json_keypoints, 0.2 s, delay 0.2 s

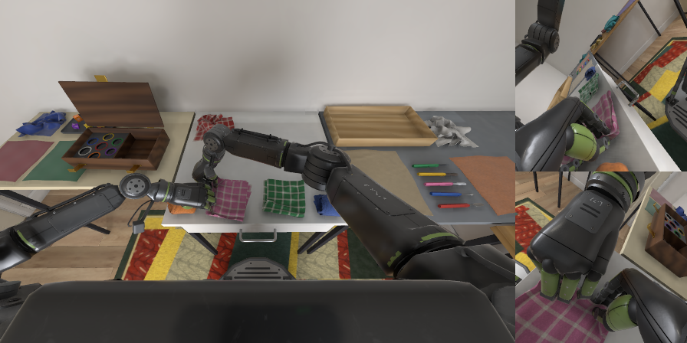R 419 169 805, -7 -24 -97, -1 97 -24, 1, tips 15 39 124, 21 54 126, 4 55 125, -13 55 122, -29 57 110. L 332 173 807, 16 -24 -96, 4 97 -23, 1, tips 15 -37 124, 21 -53 126, 4 -55 126, -13 -55 122, -29 -56 110. Base. Head 0 55. Camera 94 3 1362, 57 0 -82, 0 -100 0
{"right": {"points": [428.0, 197.3, 921.2, 419.2, 158.7, 807.4, 419.0, 179.1, 802.4], "thumb": [15.3, 38.9, 124.1], "index": [21.2, 54.2, 125.8], "middle": [3.8, 55.4, 125.2], "ring": [-12.8, 55.5, 122.5], "little": [-28.9, 56.6, 110.0]}, "left": {"points": [313.0, 202.2, 921.8, 332.5, 183.8, 804.3, 331.5, 163.1, 809.3], "thumb": [14.5, -37.5, 123.9], "index": [21.2, -53.0, 126.4], "middle": [3.6, -54.7, 125.7], "ring": [-12.8, -55.5, 122.3], "little": [-29.0, -56.4, 109.8]}, "base": [0.0, 0.0, 0.000], "head": [-0.002, 0.961]}

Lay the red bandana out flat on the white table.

{"right": {"points": [429.9, 189.4, 927.7, 421.3, 151.1, 811.8, 421.7, 199.5, 806.0], "thumb": [15.1, 24.8, 124.3], "index": [21.3, 68.6, 125.1], "middle": [3.8, 68.4, 125.2], "ring": [-12.1, 68.8, 121.8], "little": [-27.2, 71.3, 109.6]}, "left": {"points": [311.3, 193.6, 929.0, 331.2, 203.6, 808.7, 329.8, 155.5, 814.2], "thumb": [14.9, -25.6, 124.2], "index": [21.2, -68.5, 125.2], "middle": [3.6, -68.6, 125.4], "ring": [-12.5, -68.5, 121.5], "little": [-27.8, -71.1, 109.0]}, "base": [0.0, -0.1, 0.000], "head": [-0.004, 0.961]}
